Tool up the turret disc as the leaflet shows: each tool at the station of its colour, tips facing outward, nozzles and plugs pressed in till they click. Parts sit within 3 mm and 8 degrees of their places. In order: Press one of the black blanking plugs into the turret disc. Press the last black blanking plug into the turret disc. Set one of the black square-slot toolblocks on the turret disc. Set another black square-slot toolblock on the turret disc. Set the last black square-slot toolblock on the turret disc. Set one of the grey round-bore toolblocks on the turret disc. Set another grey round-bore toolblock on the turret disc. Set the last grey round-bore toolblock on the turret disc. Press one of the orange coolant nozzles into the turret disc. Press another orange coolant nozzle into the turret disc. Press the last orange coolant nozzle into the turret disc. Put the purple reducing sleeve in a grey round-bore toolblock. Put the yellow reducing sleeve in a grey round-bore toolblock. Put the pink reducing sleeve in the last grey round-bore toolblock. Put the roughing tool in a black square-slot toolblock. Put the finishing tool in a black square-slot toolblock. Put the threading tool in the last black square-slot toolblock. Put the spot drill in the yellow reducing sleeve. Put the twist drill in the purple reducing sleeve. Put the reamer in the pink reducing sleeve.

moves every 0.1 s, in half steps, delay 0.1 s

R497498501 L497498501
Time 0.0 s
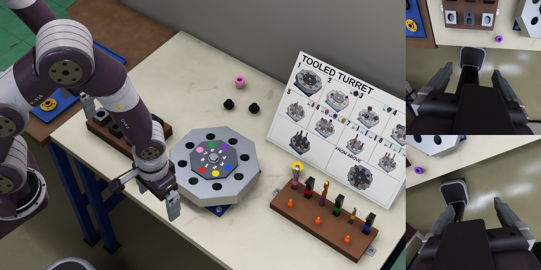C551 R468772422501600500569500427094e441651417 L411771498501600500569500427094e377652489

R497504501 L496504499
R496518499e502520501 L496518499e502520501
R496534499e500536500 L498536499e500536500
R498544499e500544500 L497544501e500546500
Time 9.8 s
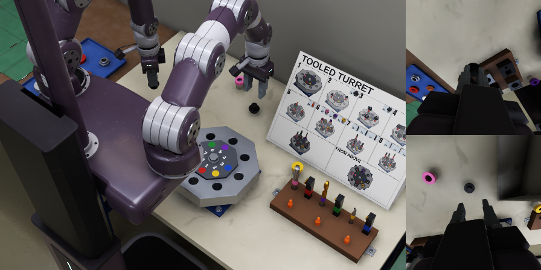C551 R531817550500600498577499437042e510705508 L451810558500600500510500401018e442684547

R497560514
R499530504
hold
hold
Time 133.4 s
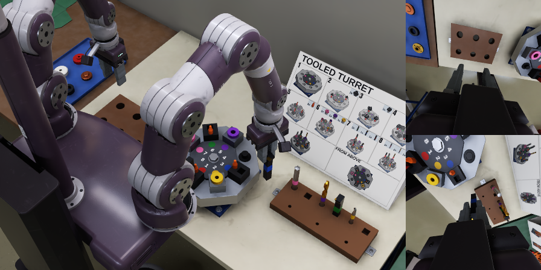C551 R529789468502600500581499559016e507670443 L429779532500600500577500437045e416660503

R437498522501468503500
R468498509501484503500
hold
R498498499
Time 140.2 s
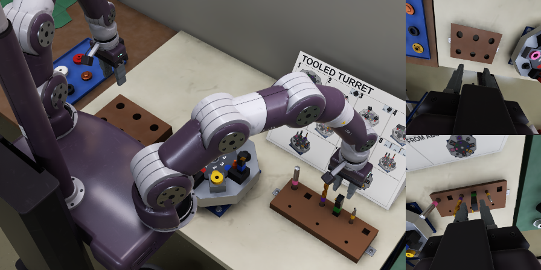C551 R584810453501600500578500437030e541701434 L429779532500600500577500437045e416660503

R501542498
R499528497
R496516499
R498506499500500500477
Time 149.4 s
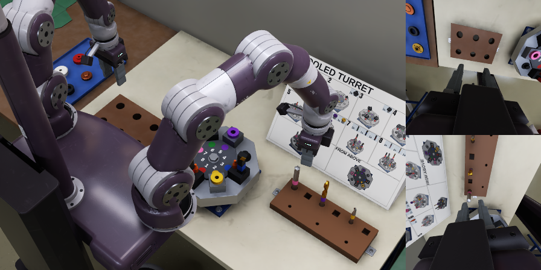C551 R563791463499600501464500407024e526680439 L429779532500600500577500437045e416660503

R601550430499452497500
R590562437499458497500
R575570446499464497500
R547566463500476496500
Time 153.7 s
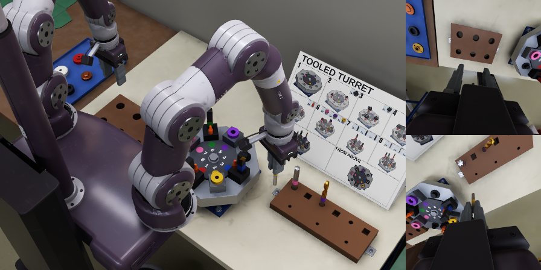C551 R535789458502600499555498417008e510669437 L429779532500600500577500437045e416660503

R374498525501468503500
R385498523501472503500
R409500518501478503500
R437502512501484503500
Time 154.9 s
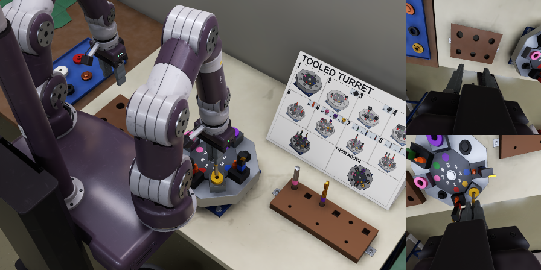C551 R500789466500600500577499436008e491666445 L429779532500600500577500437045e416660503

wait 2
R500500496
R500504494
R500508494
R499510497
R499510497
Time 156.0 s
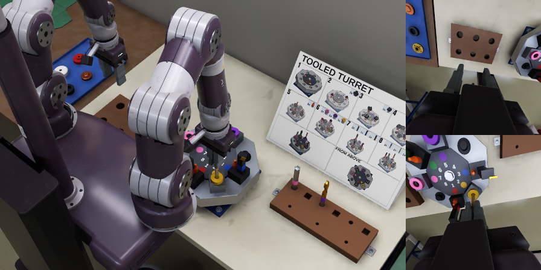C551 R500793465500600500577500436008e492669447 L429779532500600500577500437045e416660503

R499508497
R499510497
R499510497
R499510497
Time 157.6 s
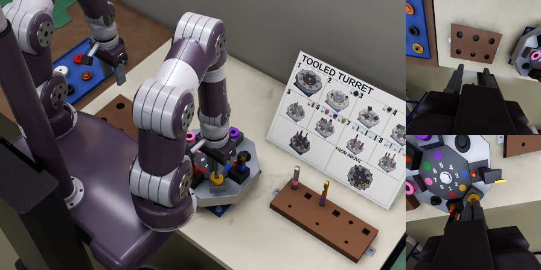C551 R500801465500600500577499437008e494676452 L429779532500600500578500437045e416660503

R499476497
R499452497
R499438497
R503440497500500500506
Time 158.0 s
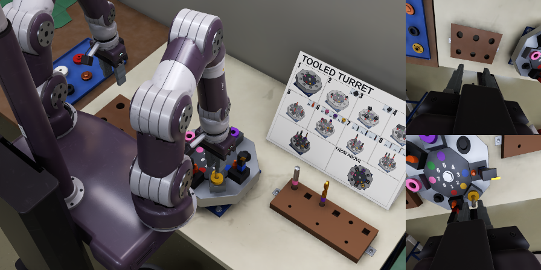C551 R500795465501600500577499437020e493672449 L429779532500600500577500437045e416660503

R521456495
R547472495
R580488493
R606500488
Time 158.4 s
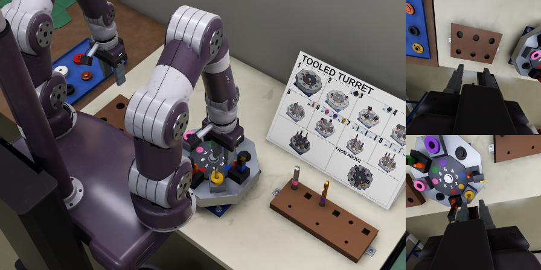C551 R507786465500600500577500437026e493665442 L428779532500600500577500437045e416660503

R622504486
R626508486
R629512484
R629516484
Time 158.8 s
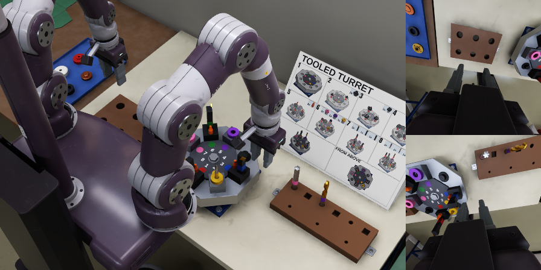C551 R533788462499600500577500437026e507668440 L429779532500600500577500437045e416660503

R626522486
R624530485
R615540486501500498500
R601546489
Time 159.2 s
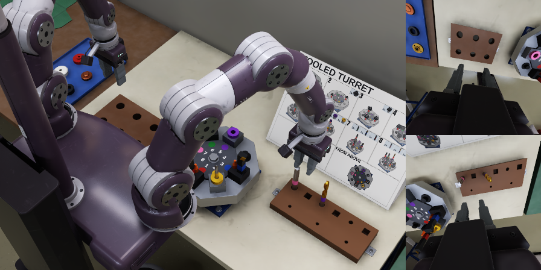C551 R560793459499600500577500437026e524678438 L429779532500600500577500437045e416660503

R570546491
R536540495
R512522496
hold
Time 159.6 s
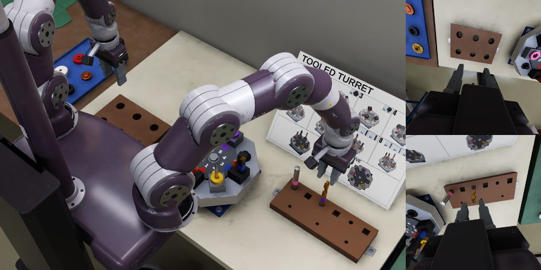C551 R573803458499600500577501437026e534691438 L429779532500600500577500437045e416660503

R498500499
hold
R500502500
R501522498
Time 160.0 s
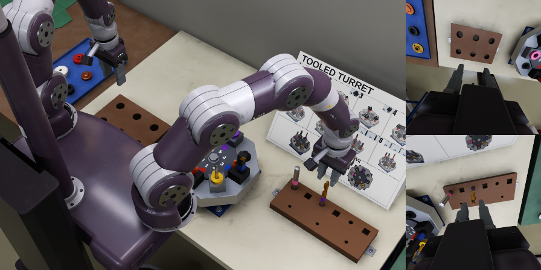C551 R573803458500600500577500437026e534692438 L429779532500600500577500437045e416660503

R500542500
R500540500
R498528499
R498514499
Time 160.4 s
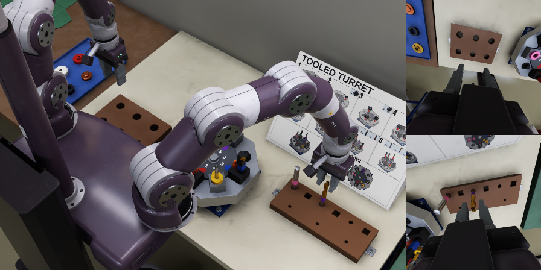C551 R574811458500600500577500437026e536698439 L429779532500600500577500437045e416660503

R496506499500500500473
R498500499
hold
hold
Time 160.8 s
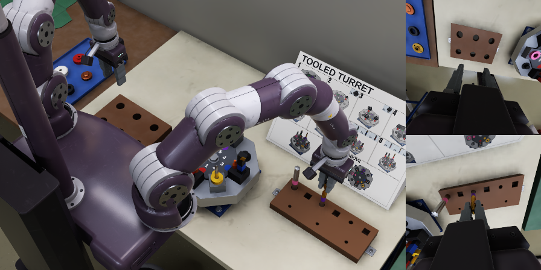C551 R574813458500600500577500437012e537699439 L429779532500600500577500437045e416660503

R500494500
R498474499
R499448497
R499426497
R496412500
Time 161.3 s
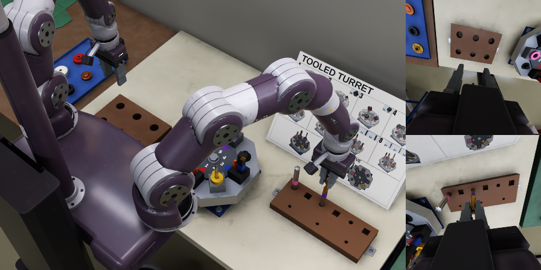C551 R574806458500600500577500437012e536695438 L429779532500600500577500437045e416660503

R486398509
R473394519
R446410539
R421436557
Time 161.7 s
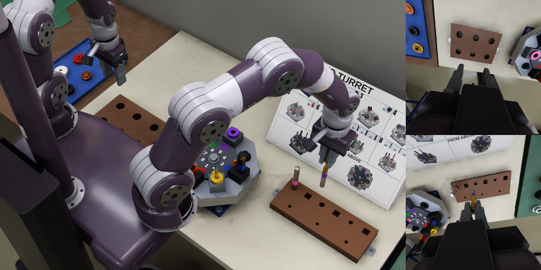C551 R570785461501600500577499437012e528680436 L429779532500600500578500437045e416660503

R405466570
R396488577
R393498580
R393498580
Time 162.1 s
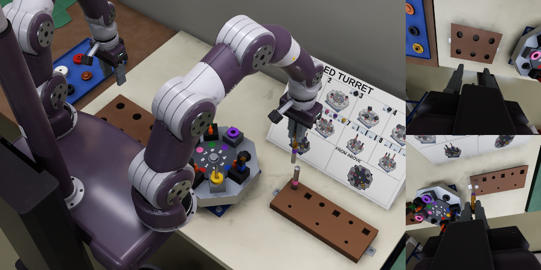C551 R550779477501600500577499436012e515672443 L429779532500600500577500437045e416660503

R389498579
R392498578
R397500575
R403500571500500500500
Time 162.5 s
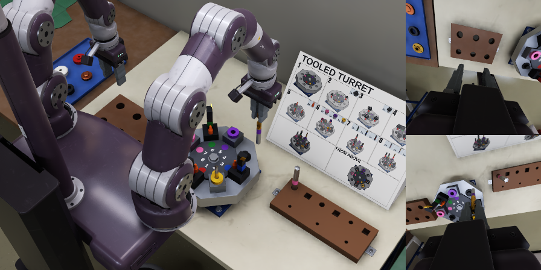C551 R527779494500600499577499436012e503671452 L429779532500600500577500437045e416660503

R424500556
R448500538
R473498515
R490498503
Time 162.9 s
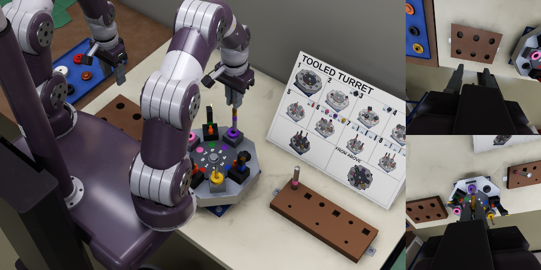C551 R512779505501600499577499437012e495673459 L428780532500600500577500437045e416660503

hold
hold
hold
R500502496
R500506494
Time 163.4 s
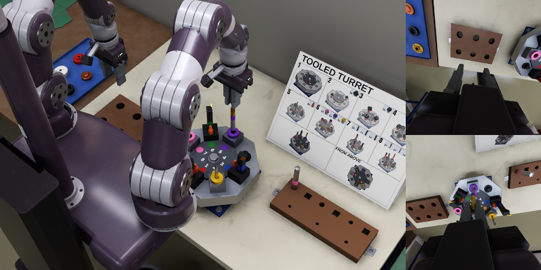C551 R512779505500600499577499437012e494673459 L429779532500600500578500437045e416660503

R502508494
R501510496
R499510497
R499508497
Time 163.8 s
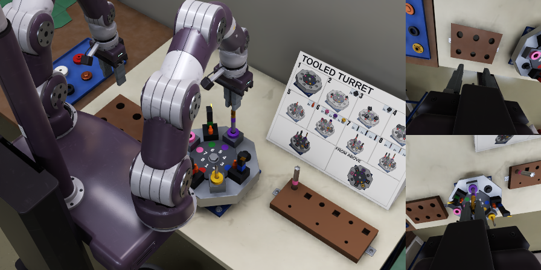C551 R512781505500600499577499436012e494674460 L429779532500600500577500437045e416660503

R499508497
R499510497
R499510497
R501508498
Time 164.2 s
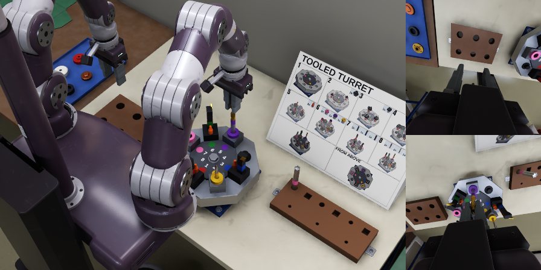C551 R512784505500600499577499436012e495676461 L428779532500600500577500437045e416660503

R501508498
R499508497
R499508497
R499510497
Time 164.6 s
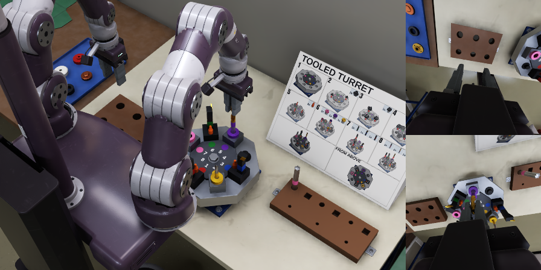C551 R512786505500600499577499436012e495677462 L429779532500600500577500437045e416660503

R500510496
R501508498
R501508498
R499508497
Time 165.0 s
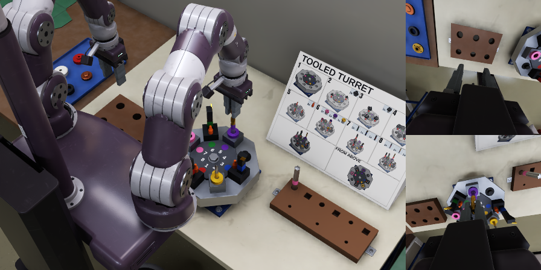C551 R512789505500600499577499437012e496679463 L429779532500600500577500437045e416660503

R499508497
R499510497
hold
R499502497
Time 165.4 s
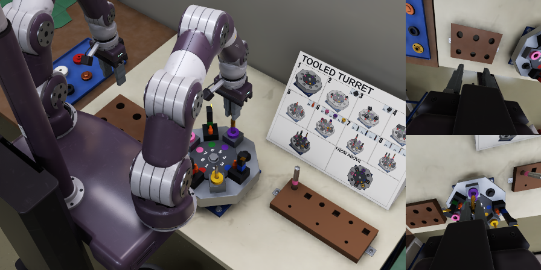C551 R512791505500600499577499437012e496681464 L429779532500600500577500437045e416660503

hold
hold
R501498498
hold
hold
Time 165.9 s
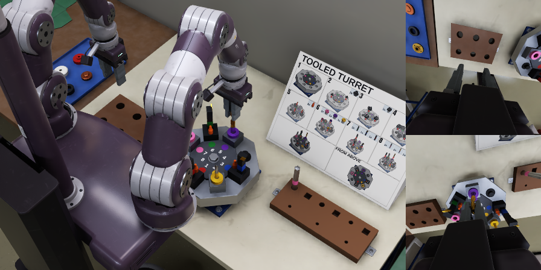C551 R512791505500600499577499437012e496681464 L429779532500600500577500437045e416660503

R499498497
R499498497500500500512
R499500497
R501500498502500501500
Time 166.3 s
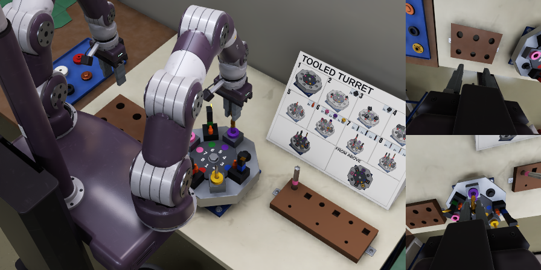C551 R512791505500600499577499437024e496681464 L428779532500600500577500437045e416660503

R501482496
R500456496
R499440497
R499436497500500500506
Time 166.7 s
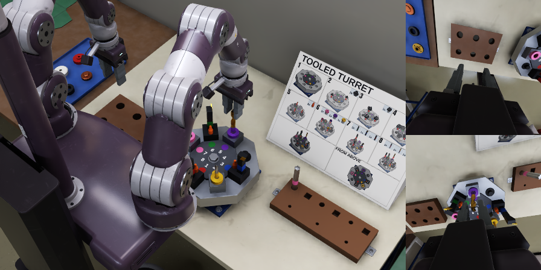C551 R512787505500600500577500436024e495678462 L429779532500600500577500437045e416660503

R516448487
R538468470
R565490450
R587504433
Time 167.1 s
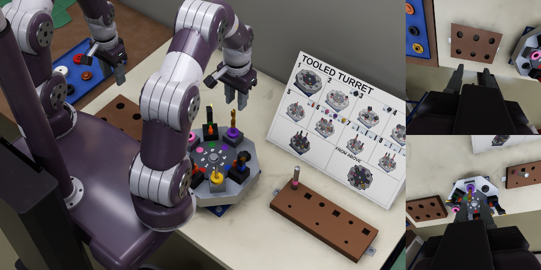C551 R516777502500600500577500437030e496671456 L428779532500600500577500437045e416660503

R597520424
R602532422
R597548424
R593564429
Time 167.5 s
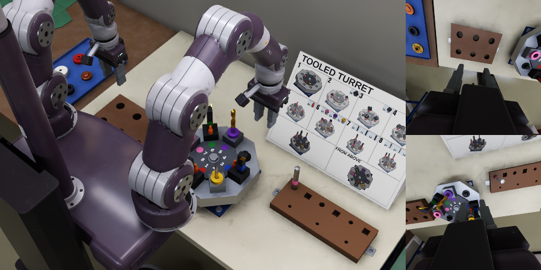C551 R536781487499600500577501436030e508672450 L429779532500600500577500437045e416660503

R577580440
R562594452
R539584468
R517566483
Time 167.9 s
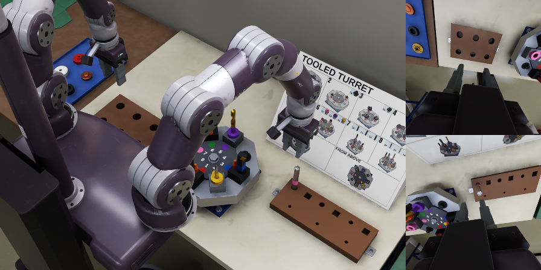C551 R553797474499600500577501436030e522684447 L429779532500600500577500437045e416660503

R504538495
hold
R498500499
hold
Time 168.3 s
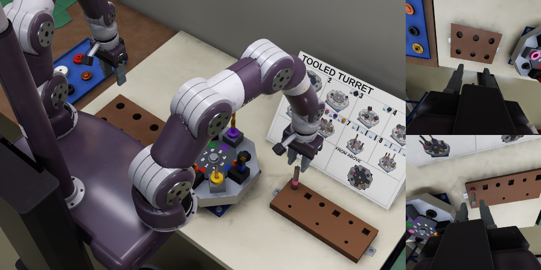C551 R556807473500600500577500437030e526692448 L429779532500600500577500437045e416660503

hold
R498516499
R497538501
R497542501
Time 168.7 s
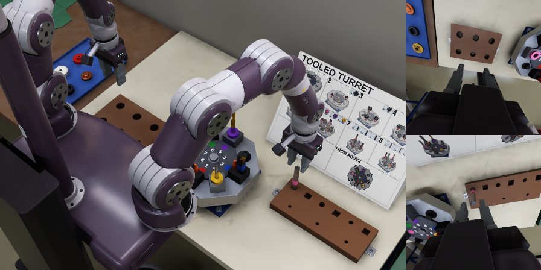C551 R556808472500600500577500436030e526693449 L429779532500600500577500437045e416660503

R500532500
R499520497
R499508497500498500477
R498502499
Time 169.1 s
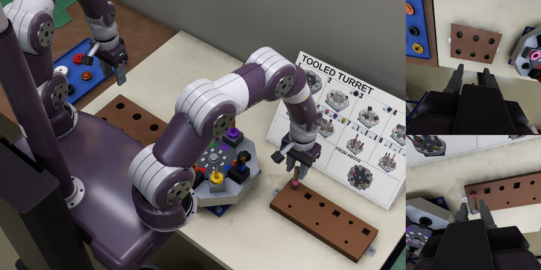C551 R556816473500600500577500437030e528699450 L429779532500600500577500437045e416660503

R498500499
hold
hold
R498482499
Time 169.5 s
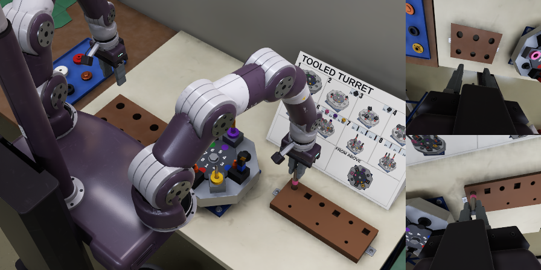C551 R556816473500600499578500437015e528699450 L429779532500600500577500437045e416660503

R498456499
R499430497
R499416497
R485412505
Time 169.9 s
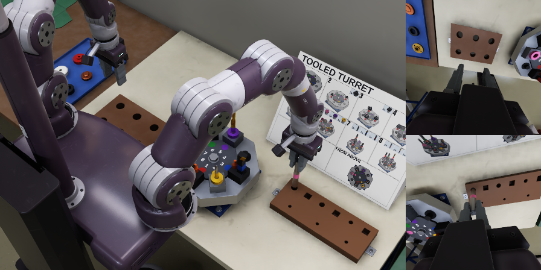C551 R556806473500600500578500437015e526692449 L429779532500600500577500437045e416660503

R466416515
R434428525
R404440535
R385454540
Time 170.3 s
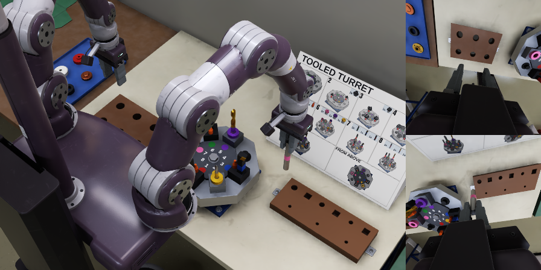C551 R546790477501600500578499437015e517679447 L429779532500600500578500437045e416660503

R379464544
R376474546
R375484545
R375490545
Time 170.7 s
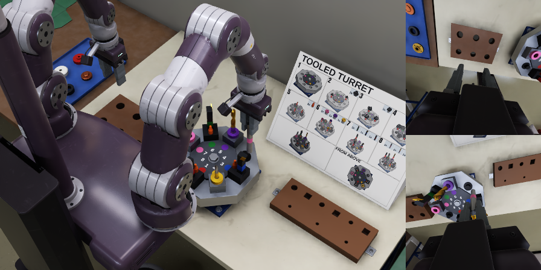C551 R519783487501600499578499437015e501670450 L429779532500600500577500437045e416660503

R376494546
R377496544
R382498542
R405498533502500501500
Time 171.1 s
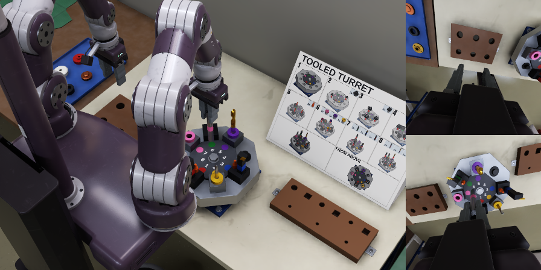C551 R493783497501600499578499437015e486670456 L429779532500600500577500437045e416660503

R430498524
R463498513
R488498504
hold
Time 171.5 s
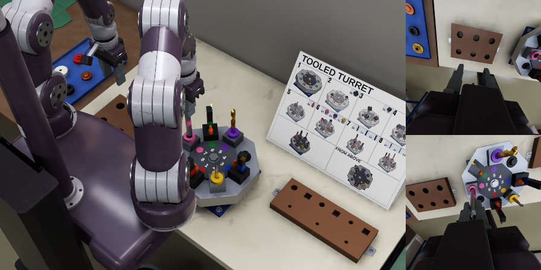C551 R481783502500600500578500437015e477671459 L428779532500600500578500437045e416660503

R499498497
hold
R499500497
R498504499
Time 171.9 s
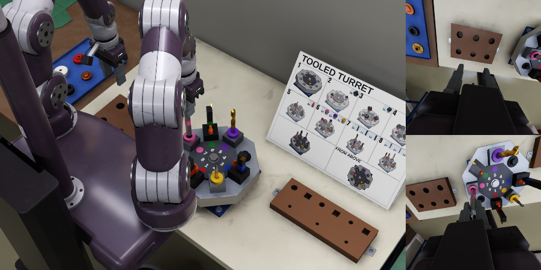C551 R480783502500600500578500437015e477671459 L428779532500600500577500437045e416660503

R500508500
R501510498
R501508498
R499508497
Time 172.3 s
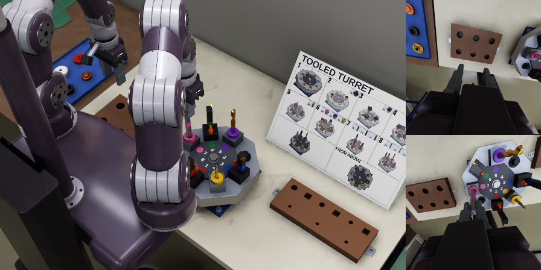C551 R480785502500600500578500437015e477672460 L428779532500600500577500437045e416660503

R499508497
R501510498
R501508498
R501508498
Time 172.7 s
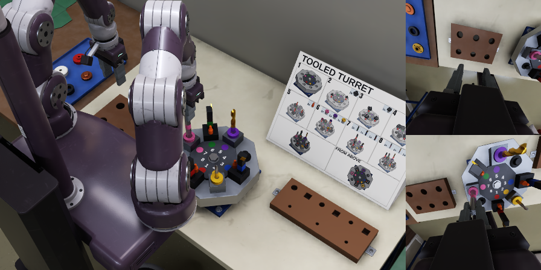C551 R480788502500600500578500437015e477674461 L428779532500600500577500437045e416660503

R501508498
R501510498
R499510497
R499508497
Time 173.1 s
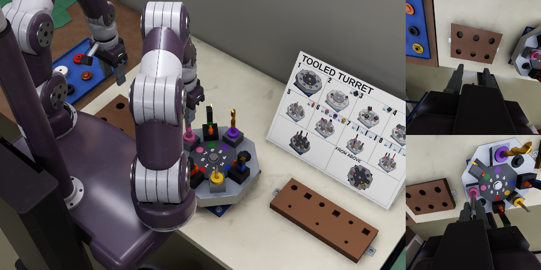C551 R480790502500600500578500437015e478676462 L428779532500600500577500437045e416660503

R501508498
R501508498
R501508498
R499508497
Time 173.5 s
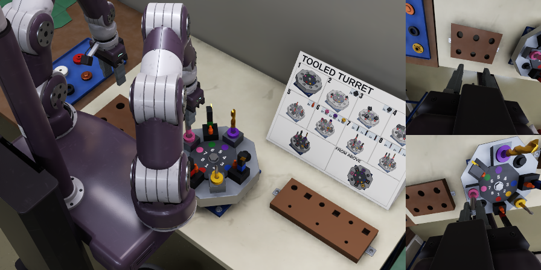C551 R480793502500600500578500437015e478677464 L428779532500600500577500437045e416660503

R499508497
R501508498
R501506498
hold
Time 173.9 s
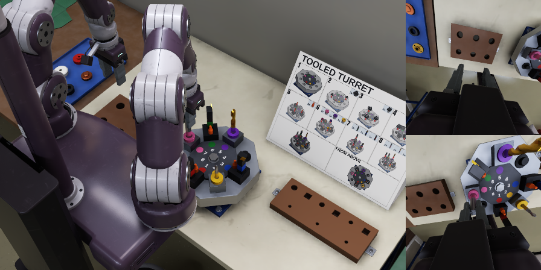C551 R480795502500600500578500437015e478679465 L428779532500600500577500437045e416660503

hold
R501498498
hold
hold
